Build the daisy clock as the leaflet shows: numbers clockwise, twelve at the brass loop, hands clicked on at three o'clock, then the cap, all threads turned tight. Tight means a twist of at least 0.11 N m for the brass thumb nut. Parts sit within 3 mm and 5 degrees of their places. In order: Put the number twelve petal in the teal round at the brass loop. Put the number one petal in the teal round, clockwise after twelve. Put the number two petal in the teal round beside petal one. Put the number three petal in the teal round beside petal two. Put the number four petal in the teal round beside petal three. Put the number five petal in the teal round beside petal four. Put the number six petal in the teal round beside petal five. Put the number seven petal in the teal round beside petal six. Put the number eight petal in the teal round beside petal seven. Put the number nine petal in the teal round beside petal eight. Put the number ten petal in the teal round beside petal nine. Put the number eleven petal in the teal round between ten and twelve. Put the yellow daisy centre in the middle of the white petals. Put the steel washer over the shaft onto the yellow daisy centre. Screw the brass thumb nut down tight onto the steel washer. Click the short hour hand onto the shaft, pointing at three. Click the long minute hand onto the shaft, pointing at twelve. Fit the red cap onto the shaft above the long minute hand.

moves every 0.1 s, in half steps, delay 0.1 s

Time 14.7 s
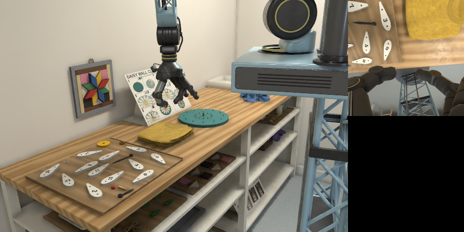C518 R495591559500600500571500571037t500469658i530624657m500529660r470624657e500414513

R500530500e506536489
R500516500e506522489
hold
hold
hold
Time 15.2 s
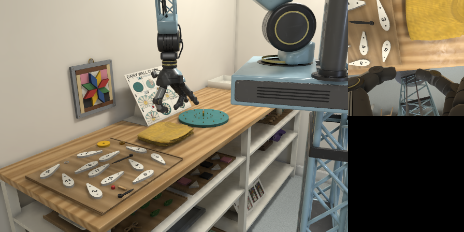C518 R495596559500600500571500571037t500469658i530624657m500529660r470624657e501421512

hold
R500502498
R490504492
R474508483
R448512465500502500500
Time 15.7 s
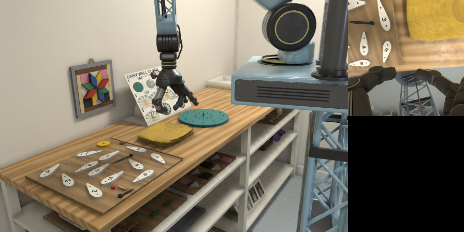C518 R493597558500600500571500571037t500469658i530624657m500529660r470624657e500422510

R427518451
R408524439500504500500
R398528431502506500500
R394528427502506500500
R396526427502506500500e461550406
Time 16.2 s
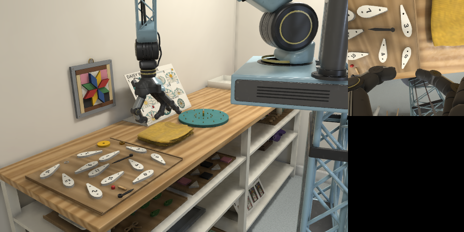C518 R473602544500600500573499568037t500469658i530624657m500529660r470624657e492429496

R396526427500508500500e465554407
R394526429500508500500
R394528427500508500500
R394528427502508500500
R394528427502508500500
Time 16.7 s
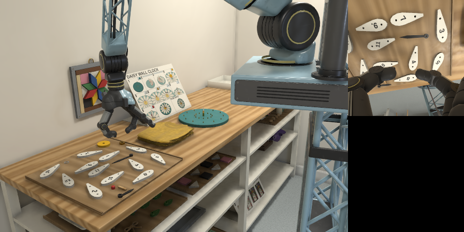C518 R445609526502600501578498562037t500469658i530624657m500529660r470624657e483443472

R394526427500508502500
R394526431500508502500e480568443
R397528433500508500500e481574445
R397536431500508500500e480580453
R401544434500506502500
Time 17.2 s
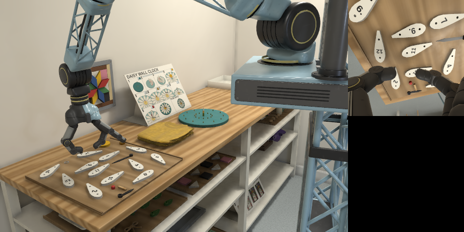C518 R418616507504600502583496556037t500469658i530624657m500529660r470624657e477462455

R423560450500504502500
R446570466
R472564483
R491544496
R500520502
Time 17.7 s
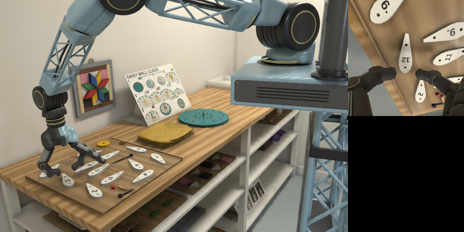C518 R403632497504600502584495554037t500469658i530624657m500529660r470624657e472482450

R503506504
hold
hold
hold
hold
R500510500
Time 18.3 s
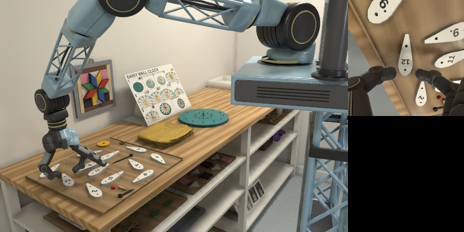C518 R403633497503600502584496554037t500469658i530624657m500529660r470624657e471483451

R500520498
R500530498
R502530500
R502526500
R500516500
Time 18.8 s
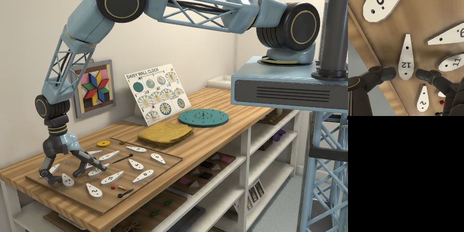C518 R403638497503600502584496554037t500469658i530624657m500529660r470624657e470487451

R500508500
hold
hold
Rt500502500m500498500
Rt500505500m500495500
hold
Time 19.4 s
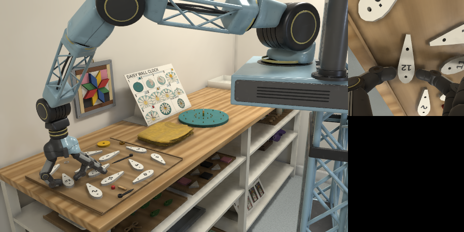C518 R403641497503600502584496554035t500470658i530624657m500528660r470624657e470489452

Rt500504500m500495500
Rt500503500m500495500
Rt500503500
Rt500501499m500496498
Rt500506496i500496503m500487493r500496503
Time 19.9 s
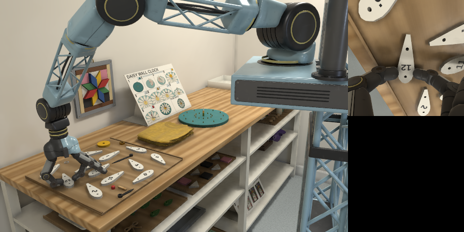C518 R403640497503600502584497554027t500473659i530624657m500524661r470624657e470488452

Rt500511493i500493506m500479488r500493506
Ri500493506r500493506
R500498500t500513494i500492506r500492506
R500496500i500492506m500480490r500492506
R500492500t500512494i500492506m500481491r500492506
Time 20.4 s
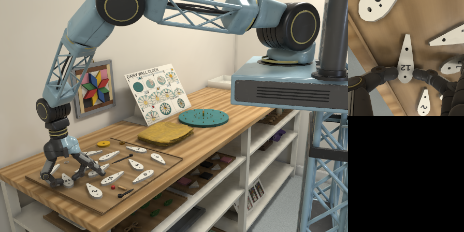C518 R403640497503600502584496554027t500473658i530617664m500523660r470615665e470488452

R500486500t500511494i500492505m500482491r500492505
R500472502498502500500i500492505m500483492r500492505e507482493
R506442509500506500500t500510495i500492505m500484493r500493504e513460491
R515414522500512500500i500492505r500493504e518436496
R531414553500522500500i500492505m500485493r500494503e517428513
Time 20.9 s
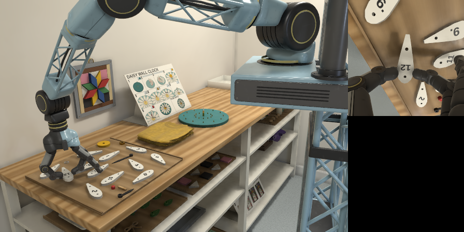C518 R404632498503600502585497552027t500473659i530606671m500523660r470605672e471484450

R550434586500530500500t500509495i500494503r500495503e510438529
R564466606500536498500m500486493r500496502e499458545
R567484613500540498500r500496502e492474553
R572498614500544498500t500508496i500498501m500487494r500498501e487488558
R570500615500546498500i500497501r500498500e486492562
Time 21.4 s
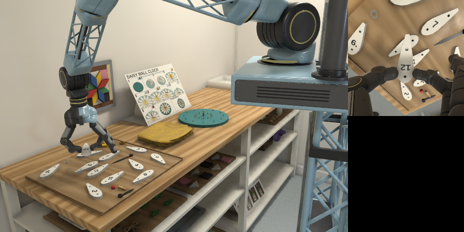C518 R418620521503600501597497524027t500473658i530598675m500523660r470597676e473470458

R570502617500548498500e485498560
R571500618500550498500r500498500
R571500618502554498500
R571500618502556500500
R572500616500556500500e488510574
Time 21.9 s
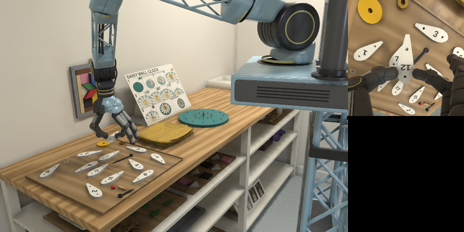C518 R436620551504600499598496479027t500473659i530595676m500523660r470595676e469469476

R572500614500558500500e489516576
R570500615500558498500e489520580
R570500617502560498500e492520581
R570500617502560500500e494522585
R570500617502560500500e497526586
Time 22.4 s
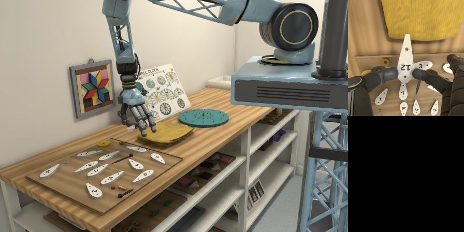C518 R454620581503600497573496432027t500473659i530595676m500523660r470595676e466472496

R570500615500560500500e502524589
R572500616500560500500e504530593
R572500616500558500500e509530594
R570500617502556500500e512530593
R570500615502556500500e517530595
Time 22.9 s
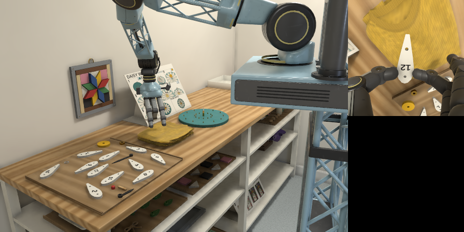C518 R473620611501600496528496404027t500473659i530595676m500523660r470595676e467479519

R567500609502552500500e520530590
R548500576500536500500e517522564
R524500538500518502500e508514531
R509498516502508502500e505502515
R509498515502506500500e502506512
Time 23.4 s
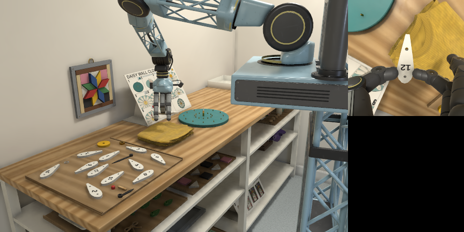C518 R484620630500600496496496400027t500473659i530595676m500523660r470595676e471485538

R512500518502506500500e505504515
R512500518500508500500e505506515
R509500516500508500500
R509500516500508500500
R511502516500508500500e497522505
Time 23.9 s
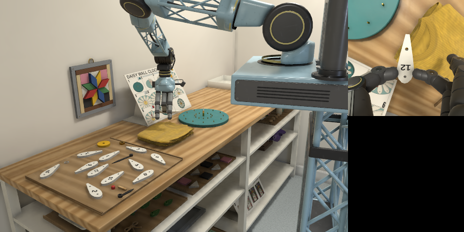C518 R487620635500600496489496401027t500473659i530595676m500523660r470595676e472486541

R511500516500508500500e491536498
R511502516500508500500e485554489
R513502516500508500500e480582480
R511500514500506500500e475612468
R502498512e478600470
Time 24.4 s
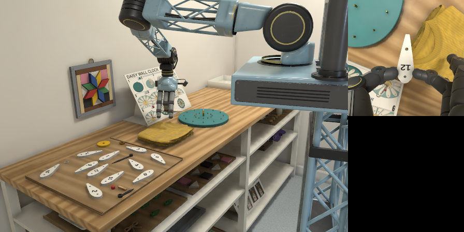C518 R490621639500600496482496402027t500473659i530595676m500523660r470595676e470498540

R497498507e489554486
Re497516495
hold
hold
R500500498
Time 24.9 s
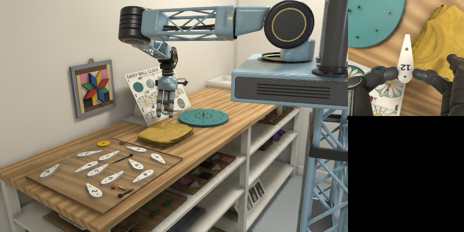C518 R490620640499600496481496402027t500473659i530595676m500523660r470595676e467511536

hold
hold
Ri500509495r500508496
Ri500514492r500514492
Ri500514492r500514492
Ri500514491r500514491
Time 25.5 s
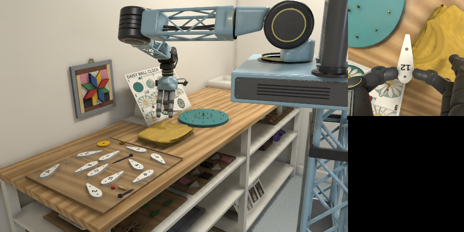C518 R490620640499600496482496402027t500473659i530602673m500523660r470601673e467511536

Ri500513491r500513491
Ri500512491r500510493
Ri500509493r500507495
Ri500506495r500505497
hold
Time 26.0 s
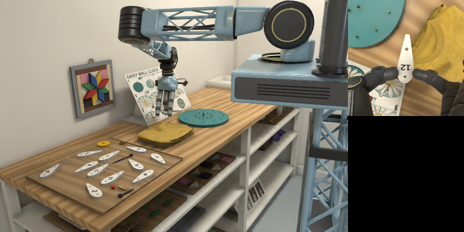C518 R490620640499600496482496402027t500473659i530620660m500523660r470618661e467511536

hold
R509496513
R518494527
R527496542500504502500
R520498531e515478536
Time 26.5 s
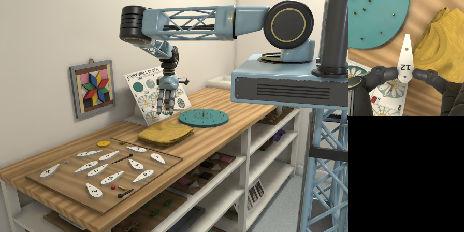C518 R492619643499600496481496402027t500473659i530623658m500523660r470621660e468511539

Re507480517
hold
hold
hold
R509500513
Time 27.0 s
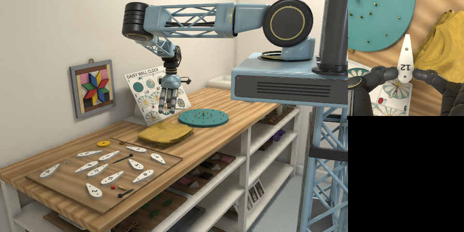C518 R494619646499600496480496402027t500473659i530623658m500523660r470621660e470508543

R517498523502502500500
R518498529e509514523
R512500518500502500500
hold
hold
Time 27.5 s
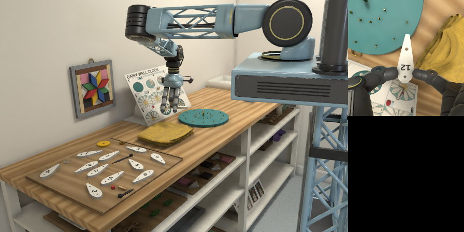C518 R497619651499600497479496402027t500473659i530623658m500523660r470621660e472510547

hold
hold
R509500513
R517498525
R517500525500502500500
R509500513
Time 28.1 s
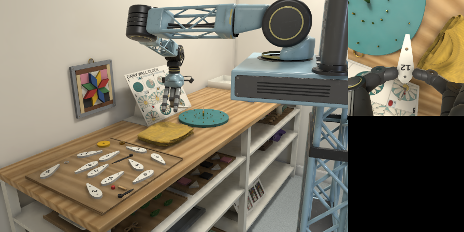C518 R499619653499600497479497402027t500473659i530623658m500523660r470621660e473510550

Re499518496
hold
hold
hold
R508500511
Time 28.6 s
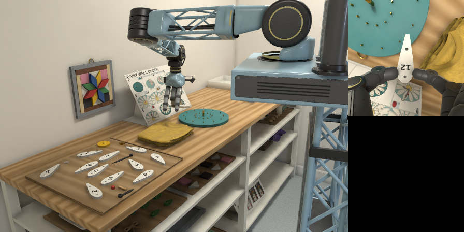C518 R500619655499600497478497403027t500473659i530623658m500523660r470621660e473512551

R517500525
R525500532500502502500e519484535
R516500519
R505498505502502502500
hold
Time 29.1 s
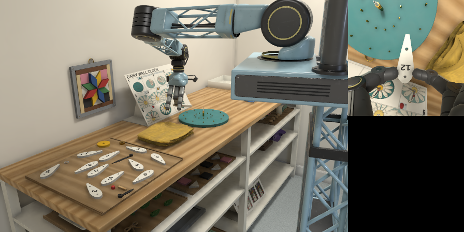C518 R504619660498600497477497403027t500473659i530623658m500523660r470621660e476510556

hold
hold
hold
hold
R506500511
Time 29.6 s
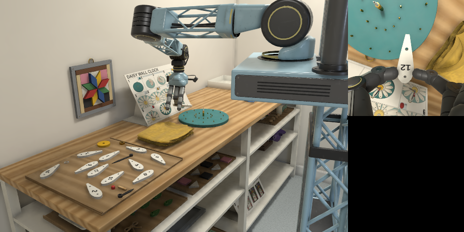C518 R503619659498600498477497403027t500473659i530623658m500523660r470621660e476510556

R514500520
R514500518e506532509
Re500534498
R498500500500500500500
R498498500
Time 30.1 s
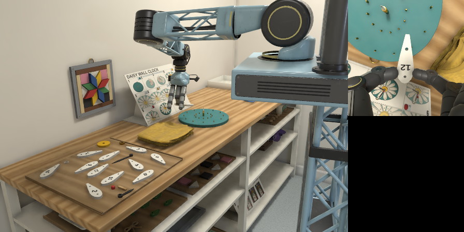C518 R505619662498600497477497403027t500473659i530623657m500523660r470621660e477515558

hold
hold
hold
hold
R513498504500498500500
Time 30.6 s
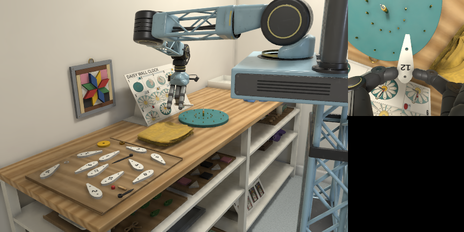C518 R505619662498600498477497403027t500473659i530623657m500523660r470621660e477514558

R525498505500492500500
R532496508500464500500e509500515
R530496508500436500500e509504515
R526498507500420500500e509504515
R524498505500416500500e506504509
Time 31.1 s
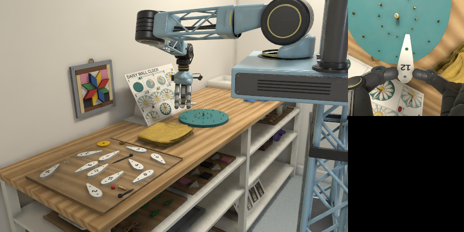C518 R511619664498600497500497400027t500473659i530623657m500523660r470621660e479514560

R521496504500416500500e506502509
R521496504500416500500e503502505
R519496504500416500500e503500504
R521500502500416500500e503504504
R517496505502416500500e500500500
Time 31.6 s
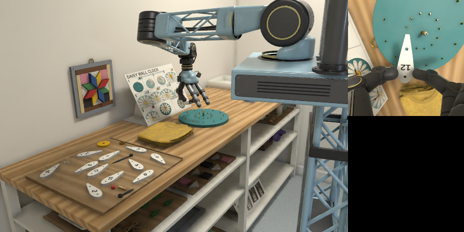C518 R517618665501600496569497428027t500473659i530623657m500523660r470621660e480515562

R519500502502418500500e500502502
R515498503500418500500e500500500
R515496505500420500500e503498504
R517500503500420500500e503500504
R515498503500420500500e500498500
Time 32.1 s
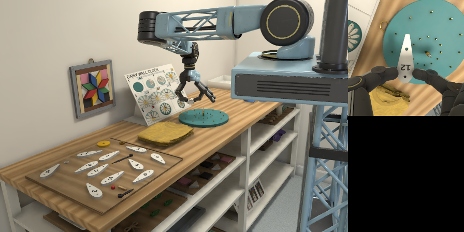C518 R521618666503600498600497501027t500473659i530623657m500523660r470621660e481515563

R515498503500420500500
R515498503502420500500e500500502
R513496505502418500500e500500500
R513500504500418500500e503502505
R513498505500420500500e503498505
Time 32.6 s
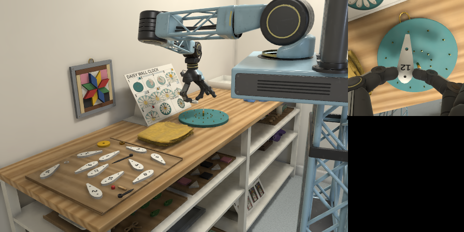C518 R525617667504600501573496568027t500473659i530623657m500523660r470621660e481514564

R516498507500420500500e506498509
R514496507500420500500e505498507
R514498507500420502500e509498513
R512502510500420502500e509502513
R511498512500420500500e509502513
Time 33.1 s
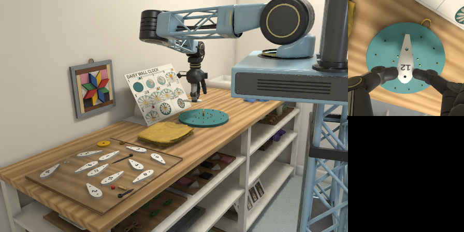C518 R528617669502600503517497598027t500473659i530623657m500523660r470621660e482514565

R507498513500418500500e511500516
R503500514500416500500e511498516
R497500515500416502500e511502516
R493502514500414502500e508506511
R491500514500412500500e508502509
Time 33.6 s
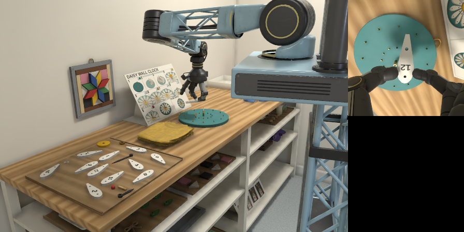C518 R529617673498600503439497580027t500473659i530623657m500523660r470621660e485515570

R488500513500412500500e508500509
R484500513500410502500e508502509
R484504511500408502500e508504511
R484504511500408500500e508504511
R484504513500408500500e508508509
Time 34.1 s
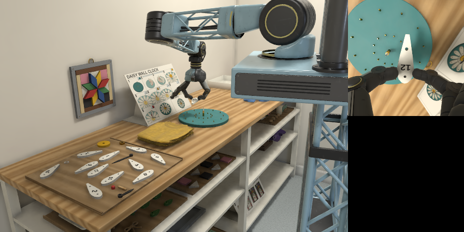C518 R526618676497600501402497518027t500473659i530623657m500523660r470621660e487515572

R482506514500408500500e511508512
R480510514500408502500e510510510
R478514515500406502500e510512510
R480530512500416500500e510524510
R480548514500442500500e515532513
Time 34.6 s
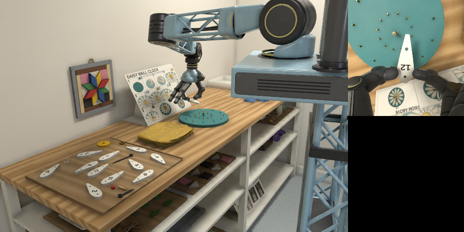C518 R521621679497600497426496433027t500473659i530623657m500523660r470621660e490519575

R484562511500468500500e514540509
R491556506502486502500
R496538501
R500514500
R502504500500502500500
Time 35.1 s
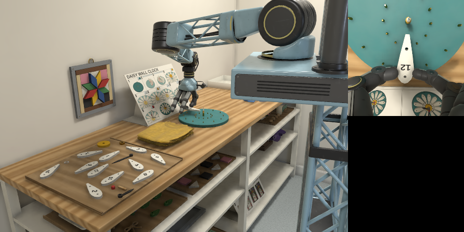C518 R518632681498600497442496418027t500473659i530623657m500523660r470621660e493525577

hold
R500500500500500500500
R500500498
R500506498502498498500
R498510498501498496500
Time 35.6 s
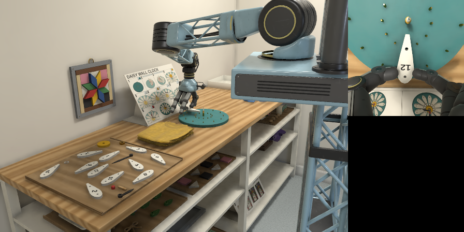C518 R518633681498600497442497419027t500473659i530623657m500523660r470621660e493526577

R498512500
R500510500
R502510500
R500510500
R500510500
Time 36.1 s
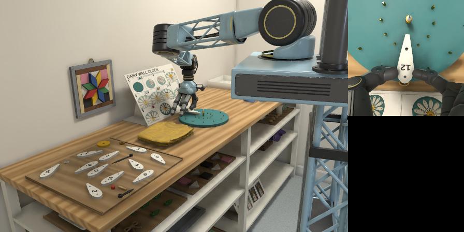C518 R518636681500600498443498418027t500473659i530623657m500523660r470621660e493527577

R500510500
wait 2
R500500500
hold
Rt500506497i500501499m500489495r500504497
Rt500502499i500501500m500496499r500501499
Rt500499500i500499500m500501500r500499501
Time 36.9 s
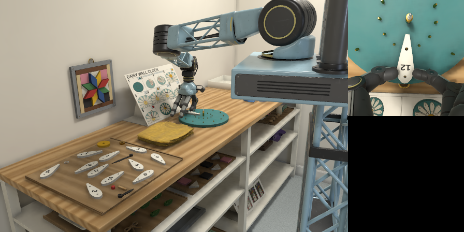C518 R518638681500600498443498418027t500473659i530624657m500523660r470623658e493528577

Ri500499501
Rt500498500
Rt500498500m500503500r500500499
Ri500501500m500503500r500502498
hold
R500498500t500500499r500503498e499508496
